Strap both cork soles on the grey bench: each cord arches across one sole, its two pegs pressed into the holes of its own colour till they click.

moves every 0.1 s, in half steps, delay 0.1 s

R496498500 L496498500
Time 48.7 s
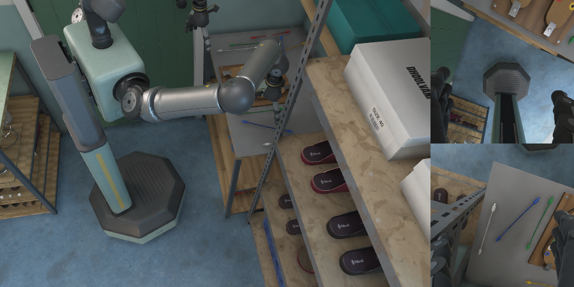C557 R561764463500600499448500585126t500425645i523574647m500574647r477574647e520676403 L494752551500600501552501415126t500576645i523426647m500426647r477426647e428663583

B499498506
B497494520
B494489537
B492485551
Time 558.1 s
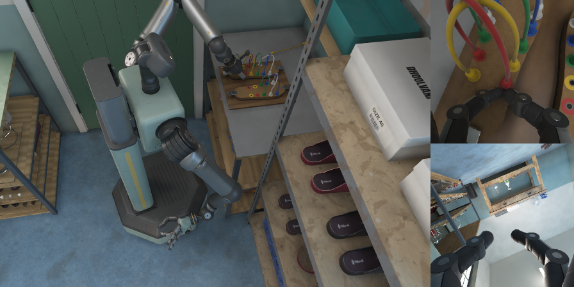C557 R449918391406506467530470409022t500479645i523603629m500519647r477603629e530839407 L548814560547582533541512410006t500513643i523399630m500489646r477400632e471716582

L498490500t500511503
Lt500505501r500496496
Lt500502500r500498498
hold
L500498500t500498500m500501500r500497497
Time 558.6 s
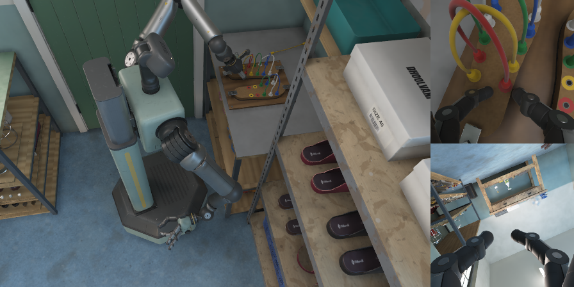C557 R449918391406506467530470409022t500479645i523603629m500519647r477603629e530839407 L548813560547582533541512410024t500522645i523397629m500481646r477401633e470716582

L508492502t500499500
L516486505t500490497i500502502m500515495r500497498e502494492
L512488505t500499500i500501500m500501500r500496496
L504494502t500498500m500502500
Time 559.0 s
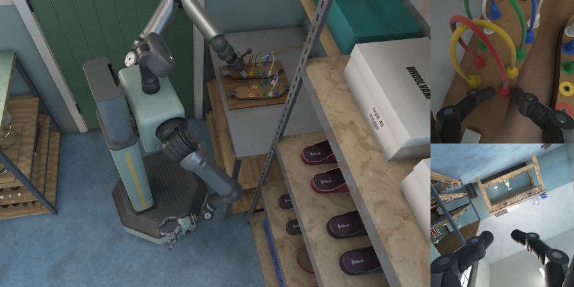C557 R449918391406506467530470409022t500479645i523603629m500519647r477603629e530839408 L551811561547582533541513410011t500517644i523398630m500488644r477400632e470715581

Lt500487495i500502502m500516493r500500499
Lt500501501i500497498m500498502r500498499
Lt500501501m500500502
Lt500499500i500497497m500500501r500499500
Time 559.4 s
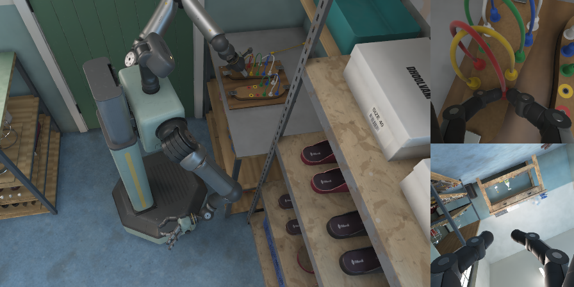C557 R449918391406506467530470409022t500479645i523603629m500519647r477603629e530839408 L551811561547582533541512410009t500516644i523400631m500489645r477398629e470715581

Lt500496499i500499499m500505498r500503502
Lt500494499i500501500m500508497r500504503
Lt500496499m500505498
Lm500504499
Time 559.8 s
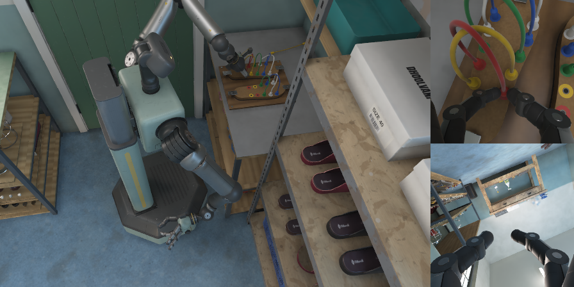C557 R449918391406506467530470409022t500479645i523603629m500519647r477603629e530839408 L551811561547582533541512410006t500515644i523403634m500491645r477404635e470715581

Lt500496499i500498498
hold
Lr500495496
Lm500505499
